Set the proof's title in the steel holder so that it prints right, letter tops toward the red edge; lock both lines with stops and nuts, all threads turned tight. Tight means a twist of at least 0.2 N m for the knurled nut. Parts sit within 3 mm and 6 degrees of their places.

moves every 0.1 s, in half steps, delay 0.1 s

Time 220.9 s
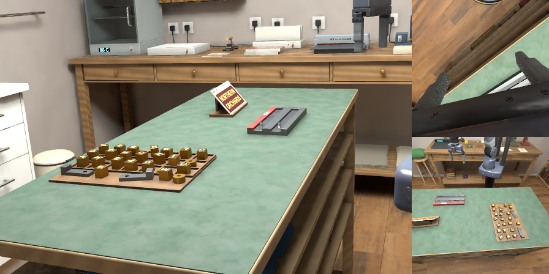C516 R603539580500600501429500429110e622449504

hold
B502499505
B509496518
B517492536
B525489551
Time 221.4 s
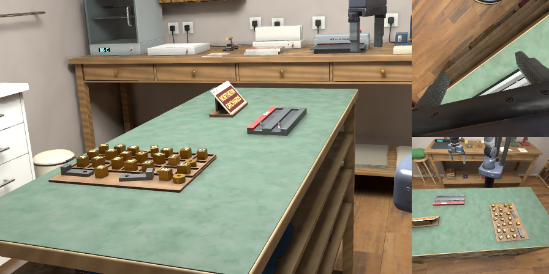C516 R596539581500600501433500426110e619449506

B530487561
B532486564
R500500500 B531487563
B527489556
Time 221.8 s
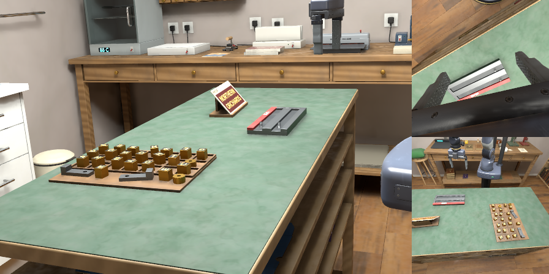C516 R573539585500600501446500416110e610449514

B521491545
B513494528
B505497511
hold
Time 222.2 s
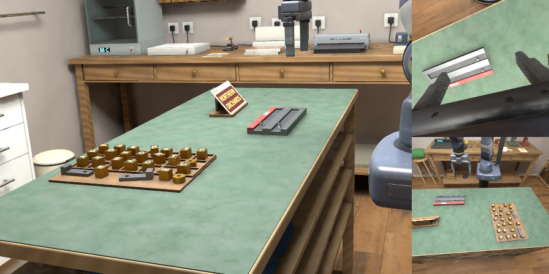C516 R557539584500600501457500410110e600449519

hold
hold
hold
R490500497500500500460
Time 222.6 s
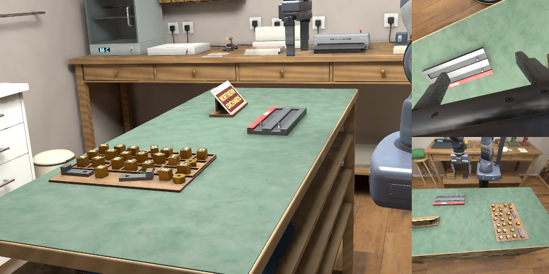C516 R558539584500600501456500410110e601449519

R474500492500500500460
R437500484500498500460
R405500476501496502500
R380500470501496502500
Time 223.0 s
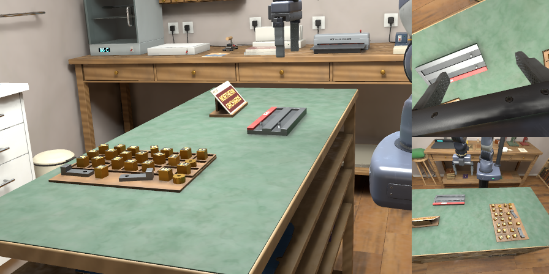C516 R545539581500600501458501409110e595450521

R373500468501496502500
R368502467501496504460
R370508467499496504460
R367522465499496504460
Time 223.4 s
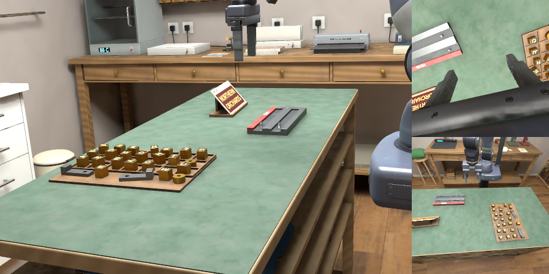C516 R520539575498600502460501408079e585454523

R366538466501496504460
R366556466501496502466
R370570467501496502500
R370590467499496504500
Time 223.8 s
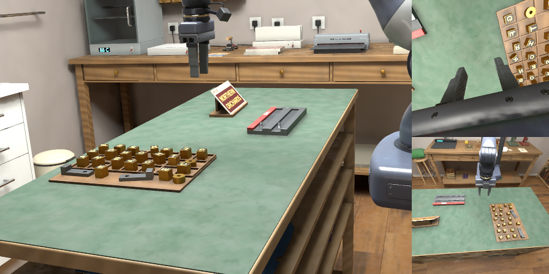C516 R490549567498600502463501407043e565465527

R373602468
R380602470501498504500
R389594473501496504500
R413576479
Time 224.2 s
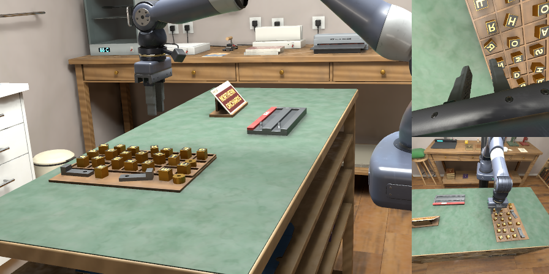C516 R463570560496600502465500406032e543487529

R436562486501498504500
R464540493
R484524497
R496508499
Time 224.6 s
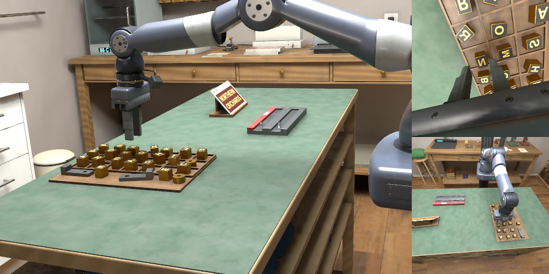C516 R450582557495600502466500406032e532508528

hold
hold
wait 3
R505496502
hold
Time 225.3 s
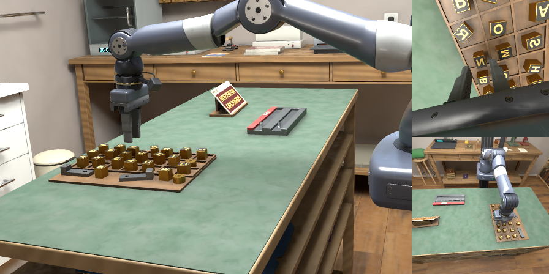C516 R450583557494600502466500406032e532508528

hold
hold
R502504499
R502512499
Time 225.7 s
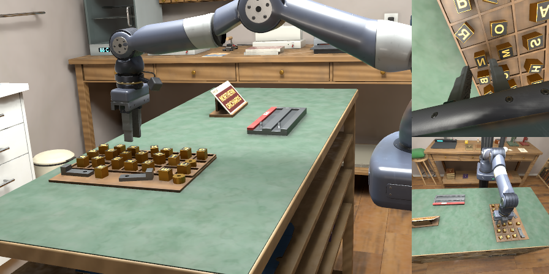C516 R450582557494600502466500406032e532508528

R500520500
R500524500
R500524500
R502520499
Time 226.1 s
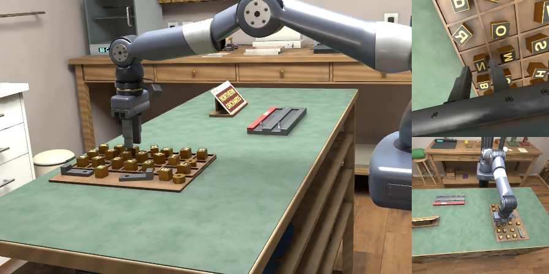C516 R450587557494600502466500406032e531511528

R502514499
R502506499
hold
hold
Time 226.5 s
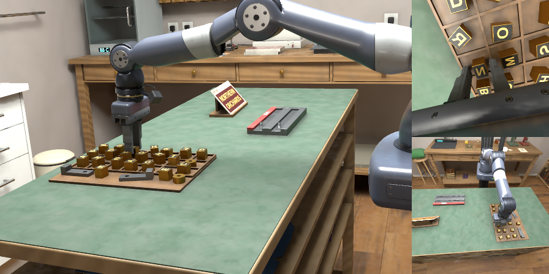C516 R450590557494600502466500406032e531512528

R503498501498500501469
hold
R503498501500500500500
hold
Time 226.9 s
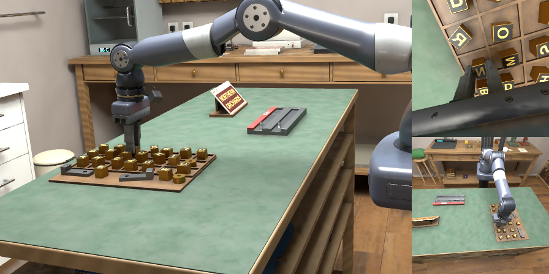C516 R450590557494600501466499406020e531512529

hold
hold
R502482499
R502466499
R505452502
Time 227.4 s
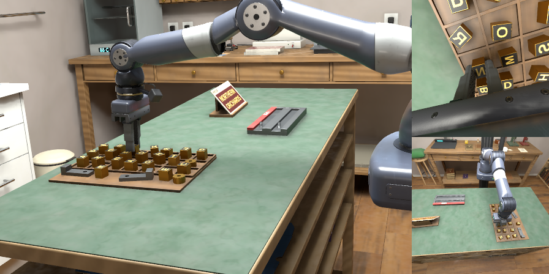C516 R450588557494600502466500406019e531512528

R512450511
R534462531
R559484554
R581494576
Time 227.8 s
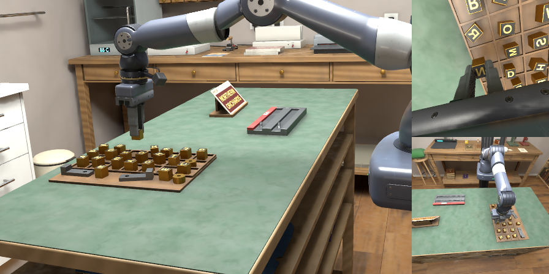C516 R456580563494600502466500406019e536501531

R594498588
R601498596500502500500
R600498594
R600498594
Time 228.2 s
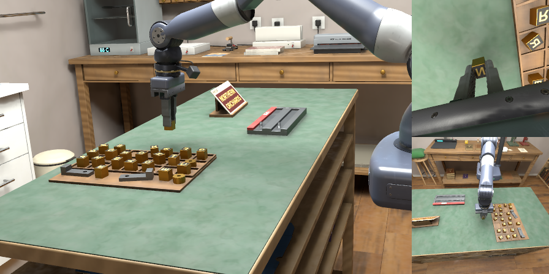C516 R474580581494600502466499406019e544492538

R600496593
R600496593500502500500
R600498593
R591500587
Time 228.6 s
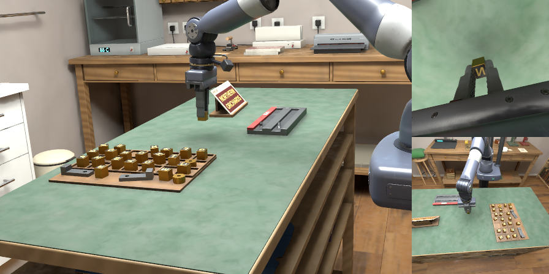C516 R499580604494600501465499406019e558486551

R581502576
R563514559
R543528540502502499500
R524540521
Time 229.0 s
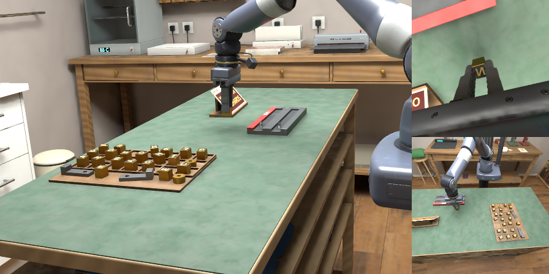C516 R512582617494600502465499406019e564487557

R513544508
R505534502500500500500
R504522499
R501510497
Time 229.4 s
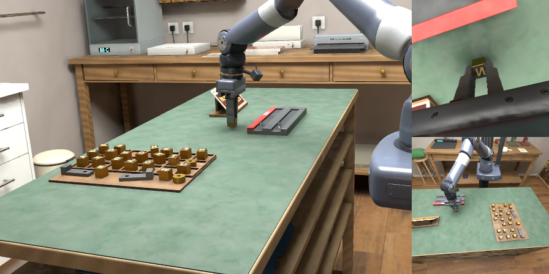C516 R514591619495600502464500407019e564491561

hold
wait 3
R499500498
R499500496
hold
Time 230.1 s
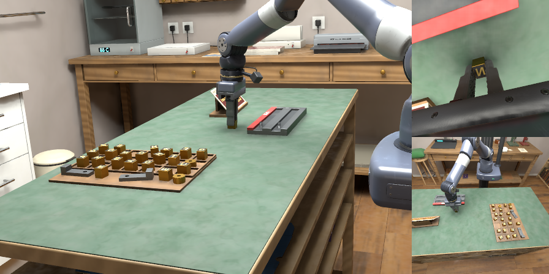C516 R514592619495600502464500407019e563492561

hold
hold
R502500499500500500513
hold
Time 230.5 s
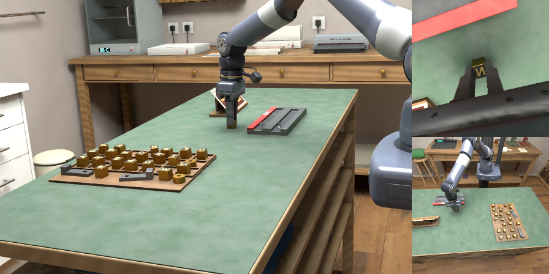C516 R514592619495600502464500407019e563492561

hold
hold
R501492497500500500503
R501480497
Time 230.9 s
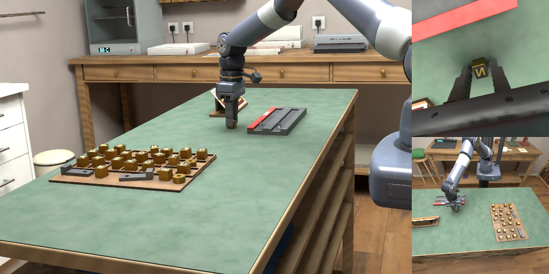C516 R514592619495600502464500407035e563492561

R502470499500498500500
R502466499501494502500
R502474499500482500500
R501486497499462498500
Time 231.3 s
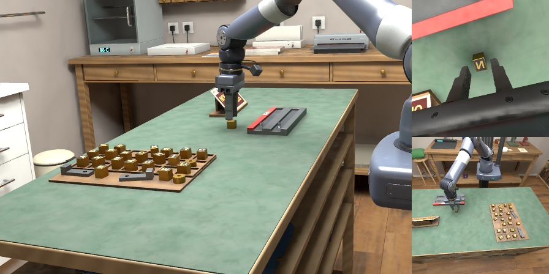C516 R514586618494600502468500405035e564489559

R501496497499442498500
R501498497499428498500
R503498497499422498500
R501500497499418498500
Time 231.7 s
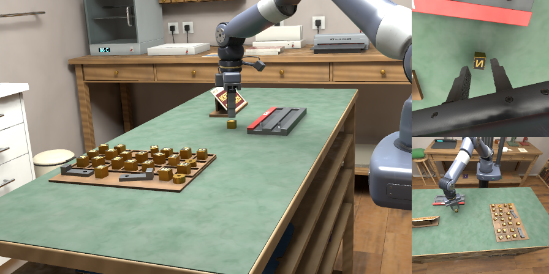C516 R514585618496600499512500401035e564490560

R503500497501418497500
R502498499502420499500
R502496499502422499500
R501498497502426499500
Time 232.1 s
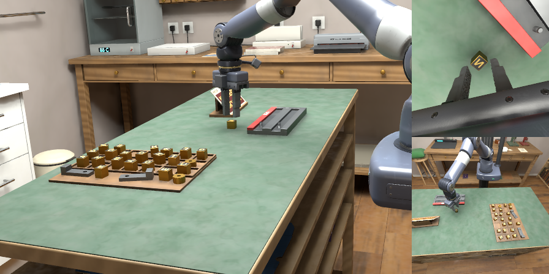C516 R514585618498600499567500426035e563491560

R501498497502438499500
R502498499502454499500
R502498499502468499500
R501498497500484500500
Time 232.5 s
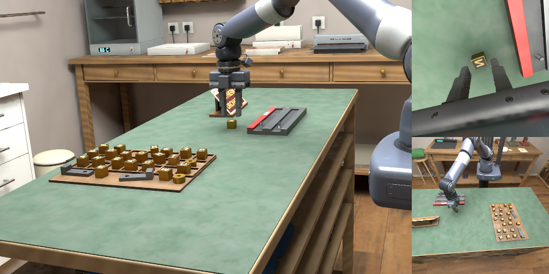C516 R514585618500600500591500460035e563491560

R501498497500494500500
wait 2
R502498499
hold
R502500499
R502506499
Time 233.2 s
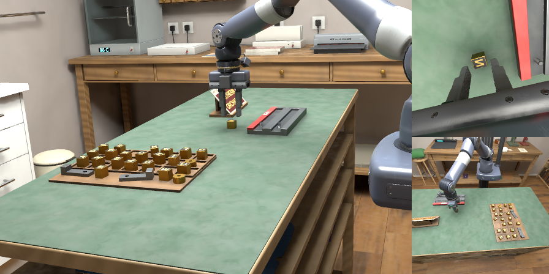C516 R514585618500600500593500464035e563491560

R502512499
R500518500
R500520500
R501518497
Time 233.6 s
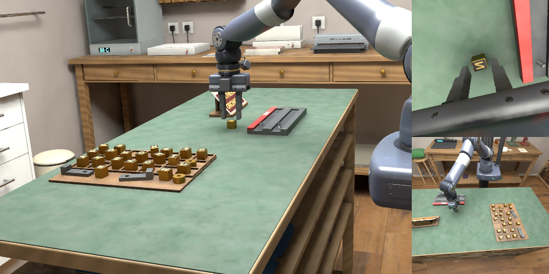C516 R514588618500600500593500464035e562493560

R501512497
R502506499
R502502499
hold
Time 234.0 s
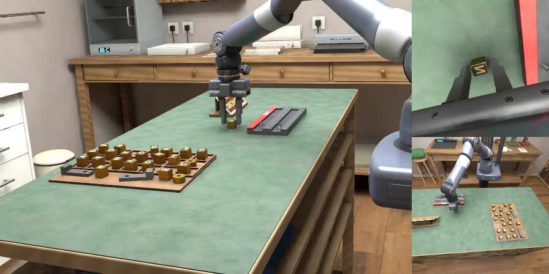C516 R514591618500600500593500464035e562494561

hold
R500498500501500502465
hold
hold
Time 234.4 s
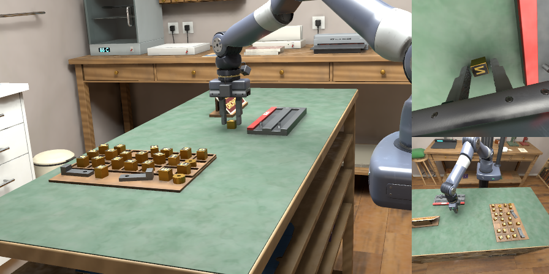C516 R513592618500600500593500464034e562494561

hold
hold
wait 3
R502482499
R504464499
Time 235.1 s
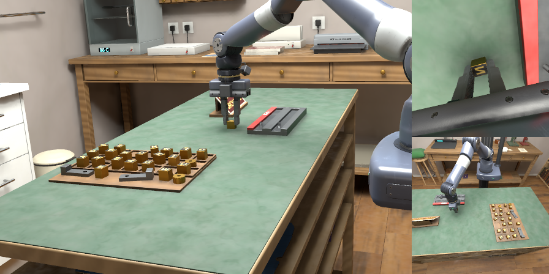C516 R514592618499600500593501464023e562494561

R507442502
R516430509
R541444534
R571470558
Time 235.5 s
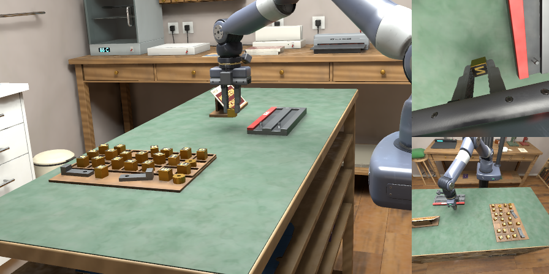C516 R515581619499600500593501464023e564489559

R592492576
R603496585
R608498587
R600500580
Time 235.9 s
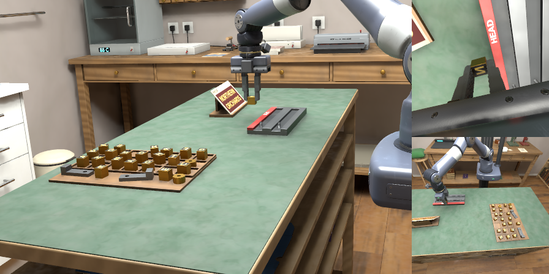C516 R533577635499600500593501464023e574490567

R578504562
R555508544
R533506527
R517506511
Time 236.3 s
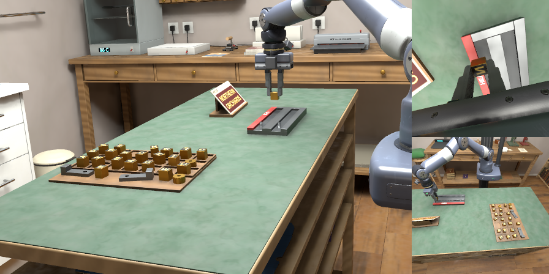C516 R550578649499600500593501464023e582496575

hold
hold
hold
hold
R501504497
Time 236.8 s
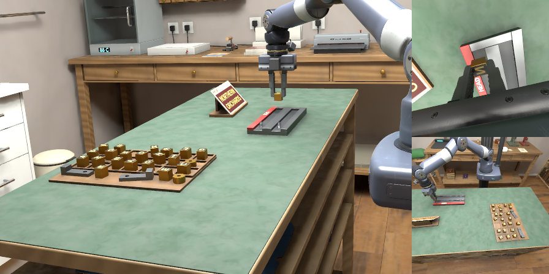C516 R552579651500600500593500464023e583498576

R501510497
R501512497
R502512499
R502514499
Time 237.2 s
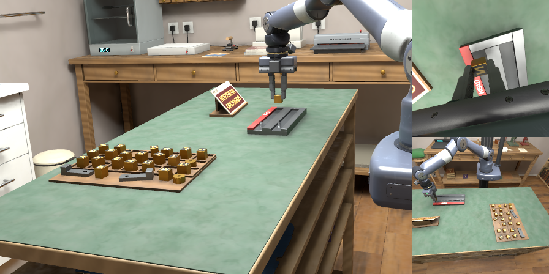C516 R552581651500600500593500464023e583498576

R502516499
R502516499
R502516499
R500514500
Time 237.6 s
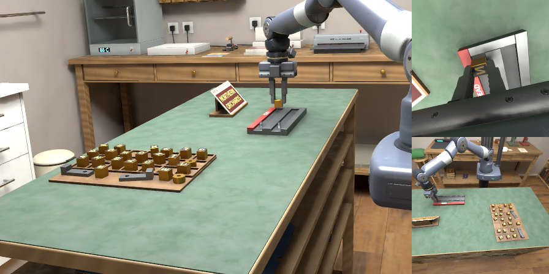C516 R553586651500600500593500464023e583501577

R501510502
R503506501
R502502499
hold
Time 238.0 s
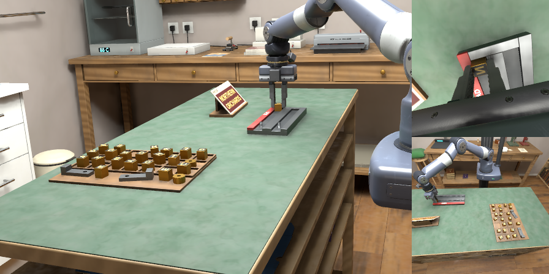C516 R553588652500600500593500464023e582502578

hold
R501502497500500500510
hold
hold
hold
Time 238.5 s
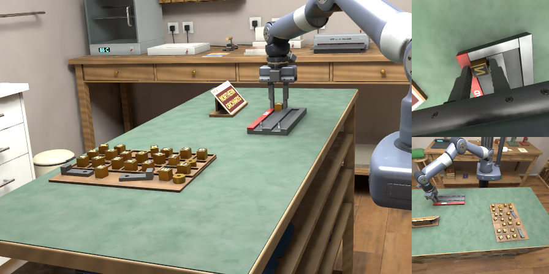C516 R553589652500600500593500464033e582502578

R502490499
R502476499
R499466496502502499500
R495460491502504499503
